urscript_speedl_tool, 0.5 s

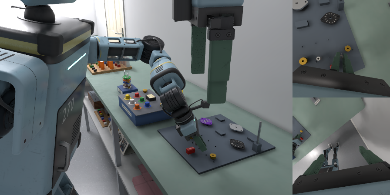R 78 105 326, 0 100 0, -2 0 -100, 110. L 181 502 755, 50 86 -6, -12 0 -99, 11. Base. Camera 547, -2 37 93, 100 4 0

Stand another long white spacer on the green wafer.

speedl(in_tool([0.000, 0.000, 0.000, 0.00, 0.00, 0.00]), a=5) # right
rq_move(0) # right
speedl(in_tool([0.018, 0.001, -0.033, 0.00, 0.00, 0.00]), a=5) # left
rq_move(237) # left
set_base([0.000, 0.000, 0.000])
